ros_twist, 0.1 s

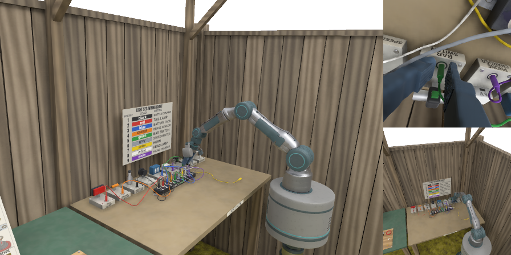R 792 -52 898, 39 7 -92, 7 99 10, 20. Base. Camera -178 1619 1619, 47 -85 -23, -87 -49 5

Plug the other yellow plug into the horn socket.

twist: {linear: {x: -0.065, y: -0.010, z: 0.125}, angular: {x: -0.29, y: 0.39, z: 0.33}}
gripper: {position: 0.020}
cmd_vel: {linear: {x: 0.000, y: 0.000}, angular: {z: 0.00}}
